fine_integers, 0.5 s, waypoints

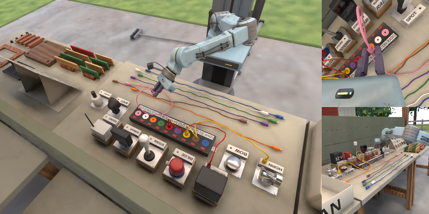R 785 -55 166, 68 -39 -62, -56 -82 -10, 15. Camera 1246 317 768, -51 -38 -77, -51 86 -9
78516,-5495,16631,25452,-8543,12657,1511

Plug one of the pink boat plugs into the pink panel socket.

82908,-13282,11841,24108,-5723,14804,0
